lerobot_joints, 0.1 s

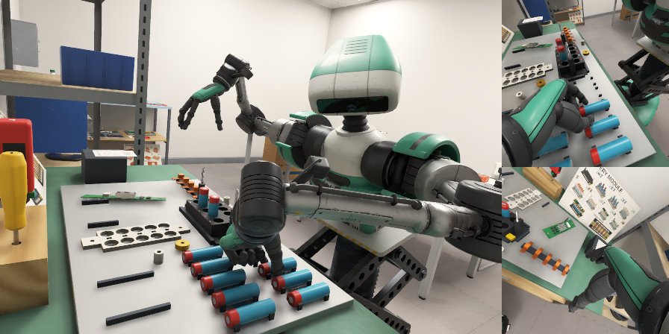R joints 130 89 -69 129 -86 95 -140, 421 -308 185, 0 0 -100, 100 0 0, 96, tips 15 -12 123, 21 106 124, 4 106 125, -13 107 122, -28 104 102. L joints 110 49 -89 74 135 -99 -49, 509 213 31, -50 4 -87, -1 100 5, 13, tips 15 -27 124, 15 -67 125, 6 -43 74, -10 -40 66, -21 -39 60. Torso joints 120. Base. Camera 821 587 313, -54 -81 -24, -84 52 13
{"right_j1.pos": 129.8, "right_j2.pos": 88.6, "right_j3.pos": -68.9, "right_j4.pos": 128.8, "right_j5.pos": -85.9, "right_j6.pos": 95.3, "right_j7.pos": -139.5, "right_grip.pos": 100, "right_thumb_x.pos": 15.0, "right_thumb_y.pos": -12.0, "right_thumb_z.pos": 123.1, "right_index_x.pos": 21.1, "right_index_y.pos": 105.6, "right_index_z.pos": 124.2, "right_middle_x.pos": 4.0, "right_middle_y.pos": 106.3, "right_middle_z.pos": 125.3, "right_ring_x.pos": -12.5, "right_ring_y.pos": 106.7, "right_ring_z.pos": 121.6, "right_little_x.pos": -28.1, "right_little_y.pos": 104.4, "right_little_z.pos": 102.2, "left_j1.pos": 109.8, "left_j2.pos": 48.9, "left_j3.pos": -89.2, "left_j4.pos": 73.9, "left_j5.pos": 134.5, "left_j6.pos": -98.8, "left_j7.pos": -49.1, "left_grip.pos": 14, "left_thumb_x.pos": 14.8, "left_thumb_y.pos": -27.1, "left_thumb_z.pos": 124.0, "left_index_x.pos": 15.3, "left_index_y.pos": -67.1, "left_index_z.pos": 125.1, "left_middle_x.pos": 6.1, "left_middle_y.pos": -43.2, "left_middle_z.pos": 74.1, "left_ring_x.pos": -9.7, "left_ring_y.pos": -40.3, "left_ring_z.pos": 66.4, "left_little_x.pos": -21.0, "left_little_y.pos": -39.0, "left_little_z.pos": 59.5, "t1.pos": 120.4, "forward.pos": 0.0, "left.pos": 0.0, "turn_left.pos": 0.0}

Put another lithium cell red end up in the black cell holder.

{"right_j1.pos": 129.8, "right_j2.pos": 88.6, "right_j3.pos": -68.9, "right_j4.pos": 128.8, "right_j5.pos": -85.9, "right_j6.pos": 95.3, "right_j7.pos": -139.5, "right_grip.pos": 100, "right_thumb_x.pos": 14.9, "right_thumb_y.pos": -12.0, "right_thumb_z.pos": 123.1, "right_index_x.pos": 21.1, "right_index_y.pos": 105.6, "right_index_z.pos": 124.3, "right_middle_x.pos": 3.9, "right_middle_y.pos": 106.3, "right_middle_z.pos": 125.3, "right_ring_x.pos": -12.6, "right_ring_y.pos": 106.7, "right_ring_z.pos": 121.6, "right_little_x.pos": -28.2, "right_little_y.pos": 104.3, "right_little_z.pos": 102.2, "left_j1.pos": 109.6, "left_j2.pos": 48.9, "left_j3.pos": -89.1, "left_j4.pos": 73.9, "left_j5.pos": 134.4, "left_j6.pos": -98.6, "left_j7.pos": -49.2, "left_grip.pos": 13, "left_thumb_x.pos": 15.1, "left_thumb_y.pos": -27.2, "left_thumb_z.pos": 124.0, "left_index_x.pos": 15.1, "left_index_y.pos": -66.8, "left_index_z.pos": 125.0, "left_middle_x.pos": 6.0, "left_middle_y.pos": -43.3, "left_middle_z.pos": 74.4, "left_ring_x.pos": -9.8, "left_ring_y.pos": -40.5, "left_ring_z.pos": 65.9, "left_little_x.pos": -21.2, "left_little_y.pos": -39.1, "left_little_z.pos": 59.4, "t1.pos": 120.4, "forward.pos": 0.0, "left.pos": 0.0, "turn_left.pos": 0.0}
